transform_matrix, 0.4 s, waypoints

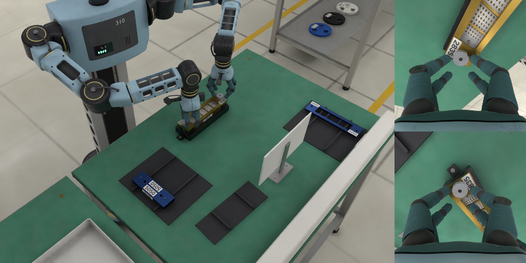R 416 134 73, 0 0 -100, -93 36 0, 33, tips 19 -24 131, 19 25 131, -19 25 131, -19 -24 131. L 352 322 73, 0 0 -100, -72 -69 0, 33, tips 19 24 131, 19 -25 131, -19 -24 131, -19 24 131. Base. Camera 1260 -401 1108, -56 38 -74, 56 83 0
right matrix: -0.356 -0.935 -0.001 0.416 -0.935 0.356 0.002 0.134 -0.002 0.001 -1.000 0.073; gripper: 0.033; thumb: 0.019 -0.024 0.131; index: 0.019 0.025 0.131; middle: -0.019 0.025 0.131; ring: -0.019 -0.024 0.131
left matrix: 0.692 -0.722 -0.001 0.352 -0.722 -0.692 0.000 0.322 -0.001 0.001 -1.000 0.073; gripper: 0.033; thumb: 0.019 0.024 0.131; index: 0.019 -0.025 0.131; middle: -0.019 -0.024 0.131; ring: -0.019 0.024 0.131
base: 0.000 0.000 0.000

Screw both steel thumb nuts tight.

right matrix: 0.601 -0.799 -0.004 0.400 -0.799 -0.601 0.004 0.132 -0.005 0.001 -1.000 0.073
left matrix: 0.980 0.200 -0.002 0.347 0.200 -0.980 -0.003 0.305 -0.003 0.002 -1.000 0.074
